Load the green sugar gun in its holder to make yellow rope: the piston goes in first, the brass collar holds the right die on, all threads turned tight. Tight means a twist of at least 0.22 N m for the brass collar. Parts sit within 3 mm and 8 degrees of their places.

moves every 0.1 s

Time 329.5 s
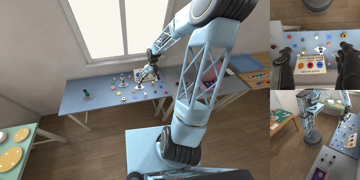C554 R533679413500600500401500489152t500408676i530590678m500590678r470590678e557523340

hold
R501501501t500503500i500497500m500497500r500497500
R503503503t500507500i500493500m500493500r500493500
R507506507t500510500i500490500m500490500r500490500
R509509510t500511500i500489500m500489500r500489500
R512513512500499500500t500509499i500489499m500489499r500489499
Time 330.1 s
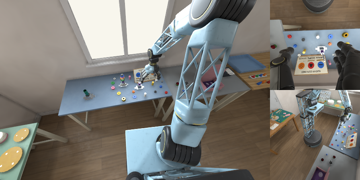C554 R536682416500600500401500489139t500417677i530580679m500580679r470580679e558525343

R515515515500498500500t500508499i500489499m500489499r500489499
R517517517500496500500t500506500i500490500m500490500r500490500
R518518517500495500500t500506500i500490500m500490500r500490500
R518518518501493500500t500507500i500489500m500489500r500489500
R518517518501492500500t500508500i500488500m500488500r500488500
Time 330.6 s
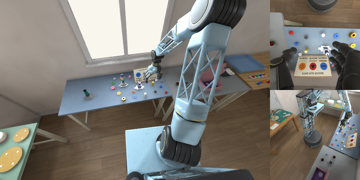C554 R544691424500600499402499481113t500427676i530564678m500564678r470564678e564534352

R518518518500492501500t500509499i500488500m500488500r500488500
R518518519500492501500t500509499i500488500m500488500r500488500
R518518518500492500500t500509500i500488500m500488500r500488500
R517518518501491500500t500510500i500489500m500489500r500489500
R517518518501491500500t500511500i500495500m500495500r500495500
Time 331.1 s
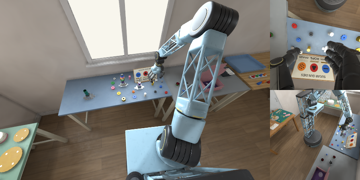C554 R553700434499600499406498466084t500439676i530546678m500546678r470546678e573544360

R518518518500492500500t500511500i500495500m500495500r500495500
R518518518500492500500t500510500
R518518518500492500500t500510500
R518518518501492501500t500504500i500497500m500497500r500497500
R518518518501492501500t500515498i500491499m500491499r500491499
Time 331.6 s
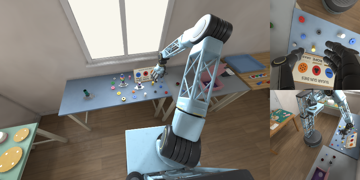C554 R563710444498600498412497452066t500453676i530542678m500542678r470542678e581556367

R518518518500492500500t500502500i500499500m500499500r500499500
R517518518500491500500t500504500i500500499m500500499r500500499
R517519518500491500500t500498500i500505500m500505500r500505500
R518519517500492500500t500499500
R517519517501492500500
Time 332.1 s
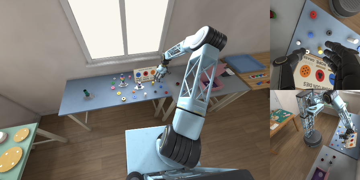C554 R572720453498600497421496439060t500457676i530541677m500541677r470541677e588570373

R516519518501492500500
R516519518500492500500
R517520517500492500500
R517520516500492500500
R516519515501491500500
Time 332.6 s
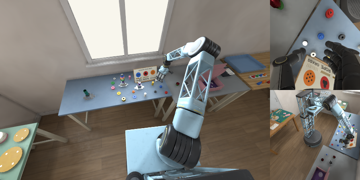C554 R581730462498600496431496428061t500457676i530542678m500542678r470542678e593585378

R514518514501491500500
R512518513500492500500
R510516511500492500500
R508514509500492500500
R506512506501493500500
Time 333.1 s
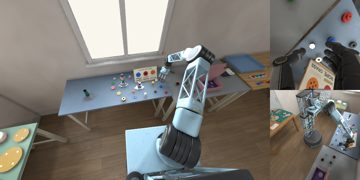C554 R587739468498600496443495418061t500457676i530542678m500542678r470542678e596598381

R504510504500494500500
R502508502500496500500
R501506502500498500500
R500504501501499500500
hold
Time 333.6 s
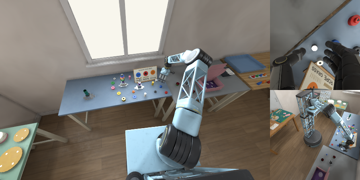C554 R589743470498600496448495415061t500457676i530542678m500542678r470542678e597603382

hold
hold
hold
R501506500t500502500i500499500m500499500r500499500
R501512501t500505500i500496500m500496500r500496500
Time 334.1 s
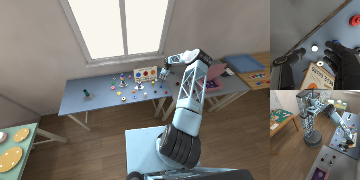C554 R589745470498600496448495414061t500457676i530541678m500541678r470541678e597603382

R500515501499500500500
R500514501t500505500i500496500m500496500r500496500
R500512500t500505500i500496500m500496500r500496500
R500509500i500496500m500496500r500496500
R500504500t500503500i500496500m500496500r500496500
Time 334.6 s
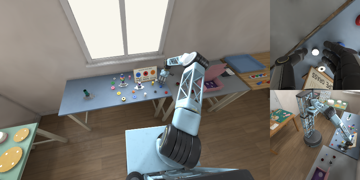C554 R589751470498600495448495414048t500464676i530535678m500535678r470535678e596610383

Rt500503499i500499500m500499500r500499500
Rt500512497i500495499m500495499r500495499
Rt500501500i500498500m500498500r500498500
Rt500506499i500497500m500497500r500497500
Rt500495502i500500501m500500501r500500501
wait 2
Rt500501500i500499500m500499500r500499500
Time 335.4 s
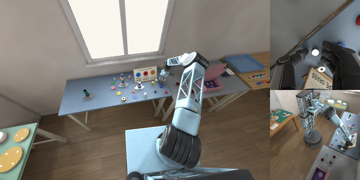C554 R589751470498600495448495414042t500467676i530532678m500532678r470532678e596610383

Rt500506500i500495500m500495500r500495500
Rt500510500i500492500m500492500r500492500
Rt500511500i500489500m500489500r500489500
Rt500502500i500499500m500499500r500499500
Rt500506498i500497499m500497499r500497499
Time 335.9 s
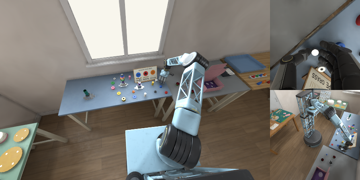C554 R589751470498600495448495414026t500475676i530524678m500524678r470524678e596610383

Rt500510497i500495499m500495499r500495499
Rt500512496i500492498m500492498r500492498
hold
Rm500491497
R500498500t500507498i500498500m500490498r500498500
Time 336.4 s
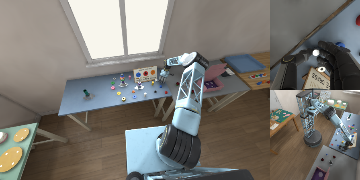C554 R589751470498600495448495414021t500480674i530517676m500525678r470517676e596610383

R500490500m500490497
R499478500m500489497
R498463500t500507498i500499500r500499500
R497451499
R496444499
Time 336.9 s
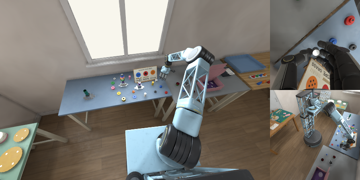C554 R588734470498600496448495414021t500481675i530516676m500525679r470516676e597598381

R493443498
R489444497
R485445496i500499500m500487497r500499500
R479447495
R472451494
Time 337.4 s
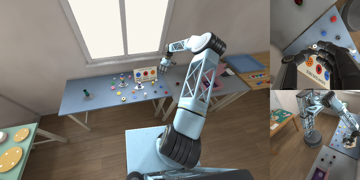C554 R580705468498600496449495414010t500484674i530515676m500517677r470515676e594577374

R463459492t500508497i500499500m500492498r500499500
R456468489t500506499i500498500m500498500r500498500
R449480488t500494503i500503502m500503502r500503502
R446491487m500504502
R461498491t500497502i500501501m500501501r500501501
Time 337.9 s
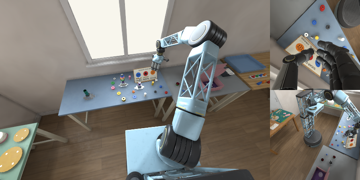C554 R555693462498600496449495414009t500484675i530517678m500516678r470517678e583563371

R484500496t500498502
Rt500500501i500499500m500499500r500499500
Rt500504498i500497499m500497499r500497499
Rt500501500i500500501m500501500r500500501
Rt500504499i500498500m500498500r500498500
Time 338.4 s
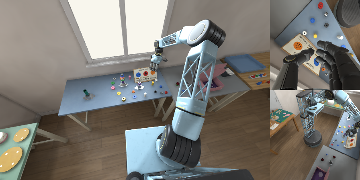C554 R554693462498600495449495414006t500485675i530515678m500515677r470515678e581562371

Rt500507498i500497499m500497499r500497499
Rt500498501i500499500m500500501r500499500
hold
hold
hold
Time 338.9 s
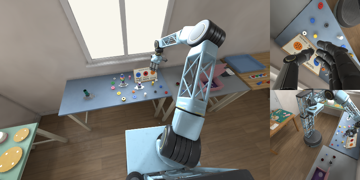C554 R554694462498600495449495414007t500484676i530514678m500515678r470514678e581562371

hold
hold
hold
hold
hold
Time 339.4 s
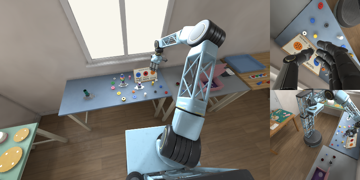C554 R554694462498600495449495414008t500484676i530514678m500515678r470514678e581562371

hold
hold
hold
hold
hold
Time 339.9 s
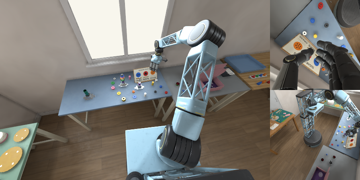C554 R554694462498600495449495414008t500484676i530514678m500515678r470514678e581562371

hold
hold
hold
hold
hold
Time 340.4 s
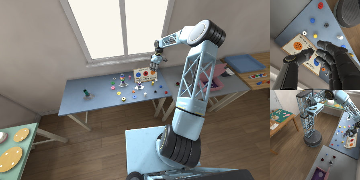C554 R554694462498600495449495414008t500484676i530514678m500515678r470514678e581562371

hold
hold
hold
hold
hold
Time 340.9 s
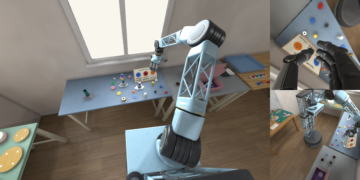C554 R554694462498600495449495414008t500484676i530514678m500515678r470514678e581562371

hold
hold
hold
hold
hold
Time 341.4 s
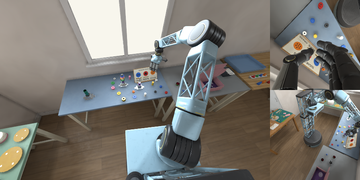C554 R554694462498600495449495414008t500484676i530514678m500515678r470514678e581562371

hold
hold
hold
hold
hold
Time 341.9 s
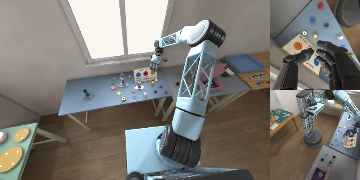C554 R554694462498600495449495414008t500484676i530514678m500515678r470514678e581562371

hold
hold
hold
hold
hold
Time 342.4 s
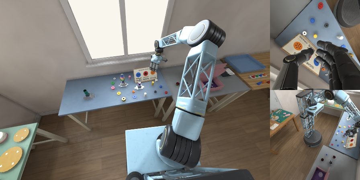C554 R554694462498600495449495414008t500484676i530514678m500515678r470514678e581562371

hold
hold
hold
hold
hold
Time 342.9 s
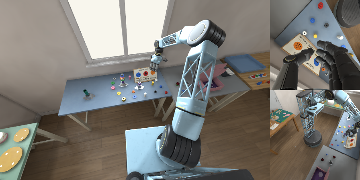C554 R554694462498600495449495414008t500484676i530514678m500515678r470514678e581562371

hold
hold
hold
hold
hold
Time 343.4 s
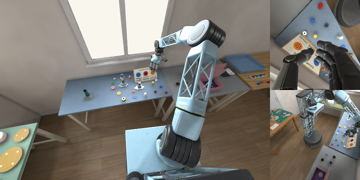C554 R554694462498600495449495414008t500484676i530514678m500515678r470514678e581562371

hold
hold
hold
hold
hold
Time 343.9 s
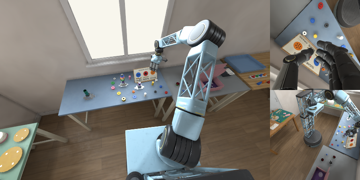C554 R554694462498600495449495414008t500484676i530514678m500515678r470514678e581562371

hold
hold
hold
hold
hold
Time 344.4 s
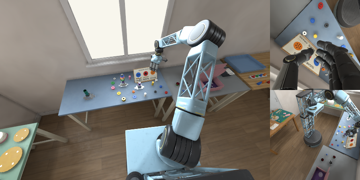C554 R554694462498600495449495414008t500484676i530514678m500515678r470514678e581562371

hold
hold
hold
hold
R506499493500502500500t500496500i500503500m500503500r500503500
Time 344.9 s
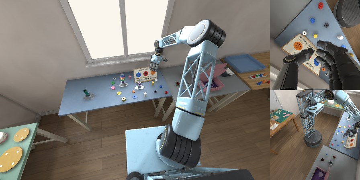C554 R554694462498600495448495415008t500484676i530514678m500515678r470514678e581562371

R514499484500506500500t500493500i500507500m500507500r500507500
R524498473501511500500t500490500i500510500m500510500r500510500
R531498465501516500500t500488500i500512500m500512500r500512500
R536498460500521500500t500488500i500512500m500512500r500512500
R537499458500524500500t500490500i500510500m500510500r500510500
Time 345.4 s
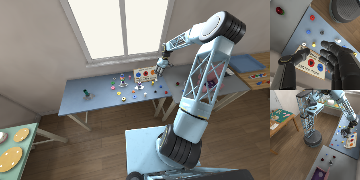C554 R568693445497600497427496432035t500470676i530528678m500529678r470528678e587551361

R537499458500526500500t500493500m500506500
R538499458500527500500
R538499459499526499500
R537499459499526499500
R537499458500526500500
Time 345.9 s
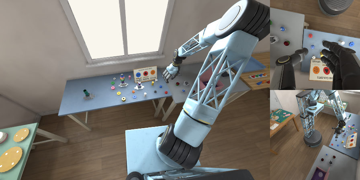C554 R588693423497600499404497474045t500465676i530533678m500533678r470533678e590539347

R537499458500527500500
R538499458499527499500
R537500459499526499500
R537500458500526499500
R538500457500526500500
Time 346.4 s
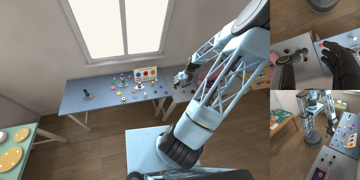C554 R608693401498600501403497522045t500465676i530533678m500533678r470533678e593530335

R537499458499526500500
R537500459499526499500
R537500459499527499500
R537500458499527499500
R538500458499526499500
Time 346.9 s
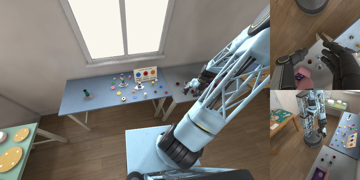C554 R627693379499600501425498566045t500465676i530533678m500533678r470533678e596526325

R537501459500526500500
R536501459500526500500
R537500458499526499500
R535500460499526499500
R533500463499526500500
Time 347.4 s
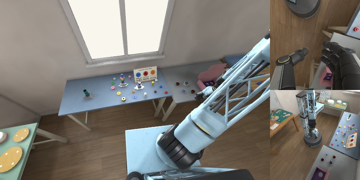C554 R646693358500600501464499593045t500465676i530533678m500533678r470533678e602524317

R529501467499523500500
R524501474499518499500
R515501483499512499500
R510500489499508500500
R505500494500504500500
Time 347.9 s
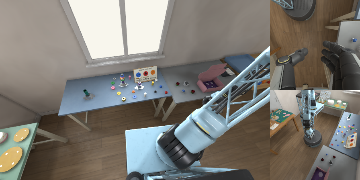C554 R656693347500600500489500599045t500465676i530533678m500533678r470533678e605525314

hold
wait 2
R500500500
hold
hold
Ri500501500r500501500
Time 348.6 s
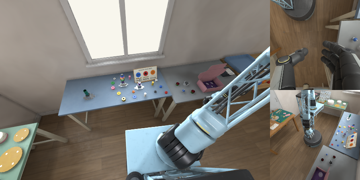C554 R656693347500600500489500599045t500465676i530533678m500533678r470533678e605525313

Rt500492503i500513503m500508502r500513503
Rt500473506i500538503m500527505r500538503
Rt500455504i500574489m500543503r500574489
Rt500451498i500569483m500549498r500569483
Rt500464495i500548481m500535495r500548481
